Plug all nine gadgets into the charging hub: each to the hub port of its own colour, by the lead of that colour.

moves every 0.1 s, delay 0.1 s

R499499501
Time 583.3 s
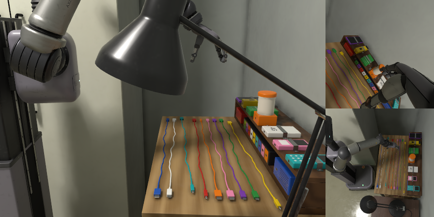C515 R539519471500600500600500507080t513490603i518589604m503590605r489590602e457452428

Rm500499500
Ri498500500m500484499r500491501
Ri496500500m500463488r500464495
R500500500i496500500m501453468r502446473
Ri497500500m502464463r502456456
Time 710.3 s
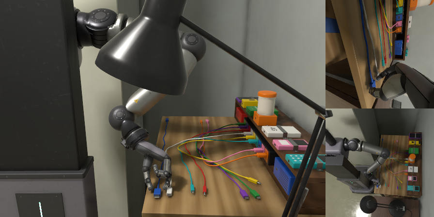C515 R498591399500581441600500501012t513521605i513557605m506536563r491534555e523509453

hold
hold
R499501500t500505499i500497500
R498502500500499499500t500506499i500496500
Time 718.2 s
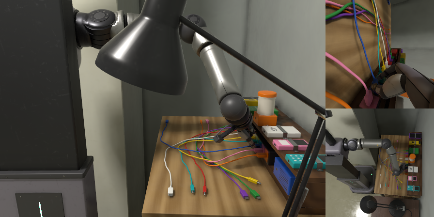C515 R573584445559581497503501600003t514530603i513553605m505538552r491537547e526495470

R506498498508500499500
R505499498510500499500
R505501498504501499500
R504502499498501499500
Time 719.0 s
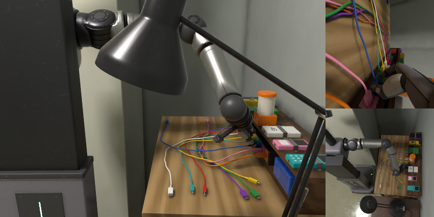C515 R573583445559581499504499600003t514530603i514553605m505538552r491537547e526495469

hold
hold
Rt500525488i504472486
R499498501t500509497i501490497
R494489501t500499500i500501500
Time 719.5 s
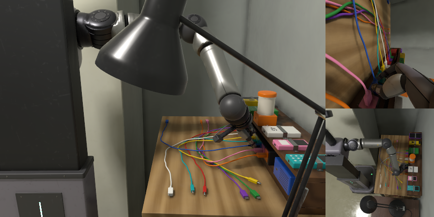C515 R573583445559581498504499600003t513530603i514553605m505538552r491537547e526495470

R488480501500501500500t500498500i500502500
R479474495500507500500t500497500i500503500
R471474488500515500500t500495500m500500501r500500501
R466482477499527500500t499495500i499501500m500499504r500499504e498486512
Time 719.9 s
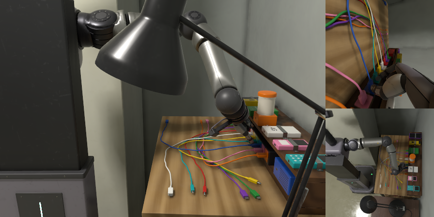C515 R569578444559581496508499600007t513527604i514556605m505538552r491537547e526492473

R463490467499537500500t499496501m500500505r500498505
R462497462499543500500m500500505r500498506
R461500459499546501500m500500503
R462502460500547500500m500500502r500499503
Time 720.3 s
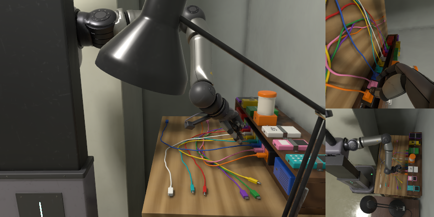C515 R558575434553580474545500589012t513522604i513556605m505538557r491534553e525488477

R463503461500548500500m500500502
R465505462500548500500
R466506462500548501500m500500502r500500501
R467506463500548501500
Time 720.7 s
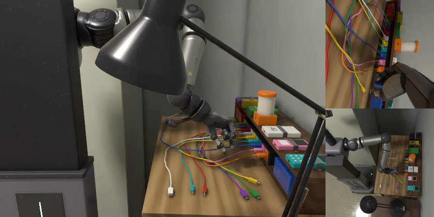C515 R546576420532581451584500554012t512522605i513556605m505538559r491534555e525487478

R468507463500547500500
R469509465500542500500m500500501
R472513468500535500500
R475518472500523500500m500500501
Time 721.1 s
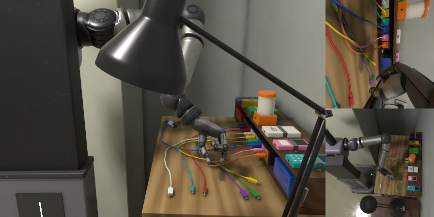C515 R535579408504581442600500507012t512522605i513556605m505537561r491534556e525487477

R480521478499513500500
R486517486
R492509493m500499501
hold
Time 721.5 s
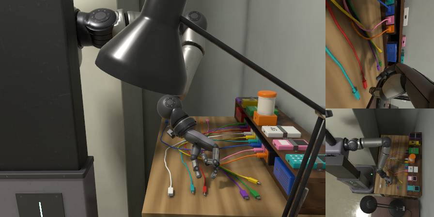C515 R528585401495581441600500491012t512522605i513556605m505537561r491534556e526492472

hold
hold
R499506500t500501500
R499512500t501512497i501490497m500500499r500500499
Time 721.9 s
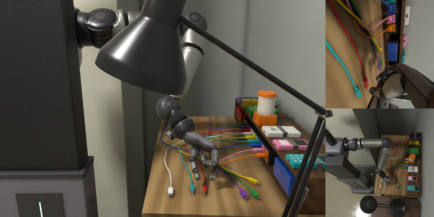C515 R528585401495581441600500491011t512522605i513556605m505536562r491534556e526493471

R499517500t500502500i500498500m500501500r501500500
R500518500501500500500t501514496i502487496m500500499r500500499
R499513500t499496501i499503501m500500501r500500501
Ri499504501
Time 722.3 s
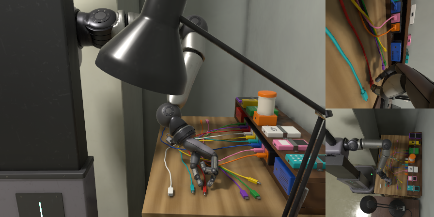C515 R528590400495581441600500491000t513531603i514548603m505537562r492534555e526496468

R499503502t500492502
hold
hold
Rr500500499
Rt500506500i500496500
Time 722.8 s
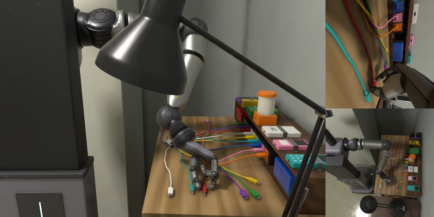C515 R528592401495581442600500491008t512525605i513554605m505537563r492534556e526497467

R499501501499500500500t500506500
R499502501
Rt500505500i500496500
Rt501505500i501495500
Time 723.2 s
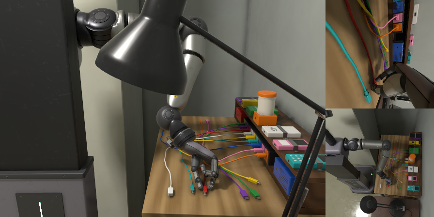C515 R528592401495581441600500492002t512530605i513551605m505537563r492534555e526497467

Rt501505500
R500496501t501504499i501496499
R502484500t501510496i502490496m500500498r500500499
R506473504500498501500t502516493i503484493m500500497r500500497
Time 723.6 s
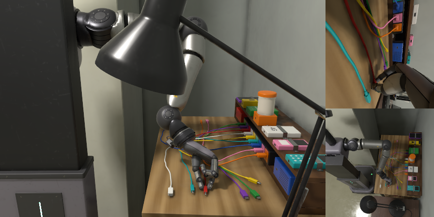C515 R528592401495581441600500491000t512532605i513550606m505537563r492534555e526497467

R510464512500495500500t501512495i502488495e498474522
R514466529500489500500t501507498i501493498m500500497
R517475547500482500500m500500497r500500498
R520483562500476500500r500500498
